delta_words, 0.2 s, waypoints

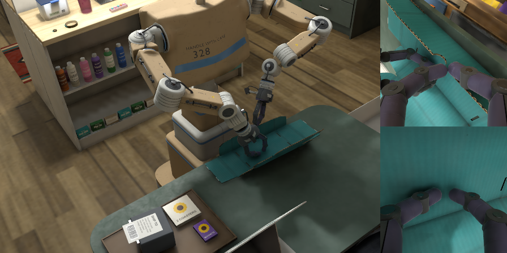R 169 1176 1238, 43 89 14, 78 -44 45, 8, tips 0 -10 144, 0 14 147. L 163 1124 1341, -33 74 -58, 36 67 65, 0, tips 0 13 142, 0 -3 140. Base. Camera 1196, -6 64 77, 100 9 0

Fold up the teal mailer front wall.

R left 3 down 12 away 1 tipaway 0 open 30t500470507i500500499 L right 16 down 4 near 26 tipaway 0 close 1t500493499i500503500 B500500500
